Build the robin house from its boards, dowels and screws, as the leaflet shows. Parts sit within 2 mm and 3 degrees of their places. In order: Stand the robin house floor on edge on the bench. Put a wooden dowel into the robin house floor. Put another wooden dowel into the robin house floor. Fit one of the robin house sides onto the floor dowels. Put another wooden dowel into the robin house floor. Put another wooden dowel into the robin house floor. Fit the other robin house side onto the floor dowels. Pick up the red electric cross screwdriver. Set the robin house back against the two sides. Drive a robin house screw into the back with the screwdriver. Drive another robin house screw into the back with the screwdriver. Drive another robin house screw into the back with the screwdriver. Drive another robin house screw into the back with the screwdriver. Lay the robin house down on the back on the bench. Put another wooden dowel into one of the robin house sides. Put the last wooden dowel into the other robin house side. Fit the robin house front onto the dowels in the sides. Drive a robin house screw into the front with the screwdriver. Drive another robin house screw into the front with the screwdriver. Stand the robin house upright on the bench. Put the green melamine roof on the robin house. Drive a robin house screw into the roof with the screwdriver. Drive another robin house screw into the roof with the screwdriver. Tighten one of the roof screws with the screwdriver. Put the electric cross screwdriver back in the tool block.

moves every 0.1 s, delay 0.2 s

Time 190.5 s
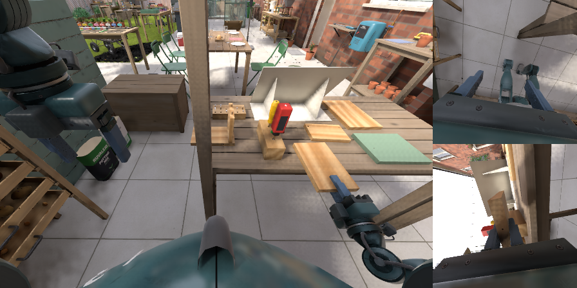C544 R587605321499500600500600500018e631552234 L443554298500600500600500500090e375511267 E500544

R500480500e500481501 L500481500e500481500
R500475500e500476500 L500476500e500477500
R500470500e501471501 L500471500e501475500
R500475500e500476501 L500475500e500478500
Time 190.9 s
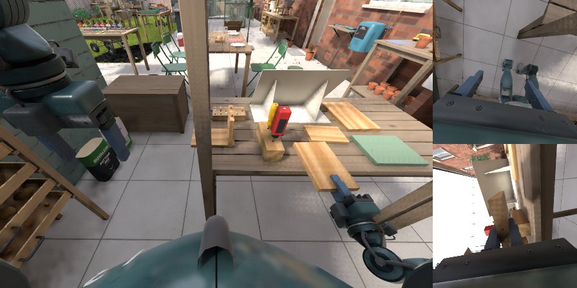C544 R587605321499500600500600500018e631551235 L443553298500600500600500500090e375511267 E500544

R500477500e500479500 L500478500e500479500
R500480500e500482499 L500482500e500480500
R499480500e500482500 L500481500e500480500
R499480500e500482500 L500481499e500480500
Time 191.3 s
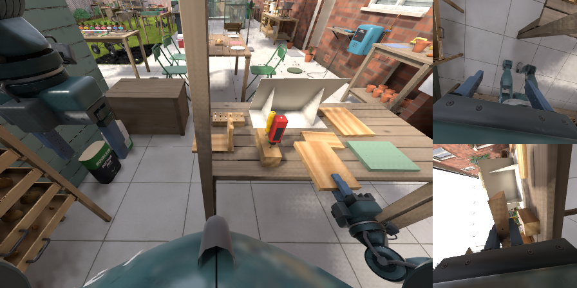C544 R587603321499500600500600500018e631550235 L443551298500600500600500500090e375511267 E500544

R500479500e500480500 L500479500e500480500
R500480500e500481499 L500481500e500481500
R500481500e500483499 L500482500e500481500
R500481500e500482499 L500482500e500481500
